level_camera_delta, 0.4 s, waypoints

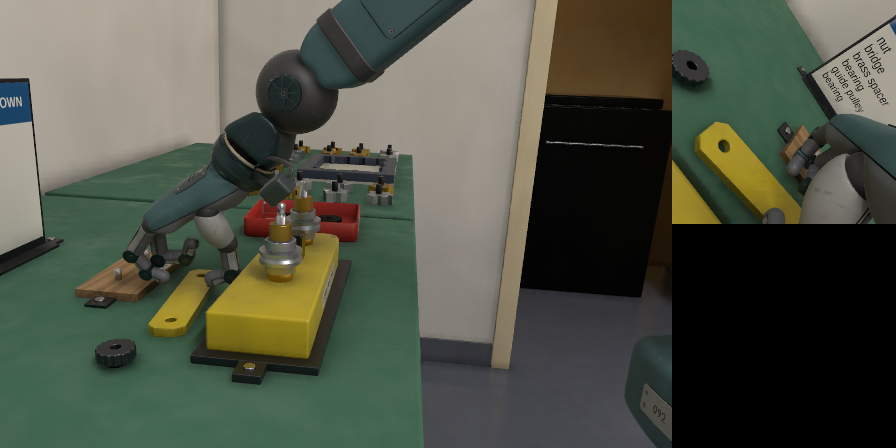R -148 227 560, 1 98 18, -100 0 2, 22, tips 16 21 106, 17 73 107, 6 43 72. Camera 245, 1 26 96, 100 -4 0

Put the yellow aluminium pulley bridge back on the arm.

R500504499500500500507t500495500i499505500m500500501
